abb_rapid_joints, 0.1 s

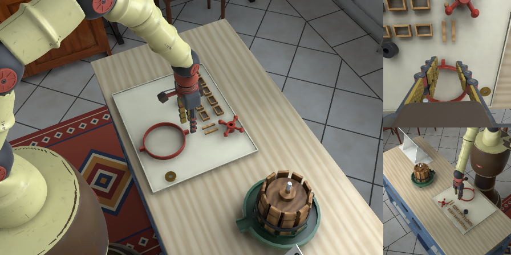R joints -3 31 37 85 -1 27 20, 587 26 80, -1 -1 -100, -26 -97 1, 40. Torso joints 382. Base. Camera 127 -645 1163, 34 48 -81, 78 -62 -5
MoveAbsJ [-3.4,31.0,37.5,84.9,-1.4,27.4,19.6], vmax, fine, tool0;
g_MoveTo 39.8;
Set_torso [381.5];
Set_base [0.0,0.0,0.0];

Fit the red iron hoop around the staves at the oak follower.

MoveAbsJ [-4.1,32.4,37.7,83.9,-0.3,26.5,19.3], vmax, fine, tool0;
Set_base [0.2,0.0,0.0];
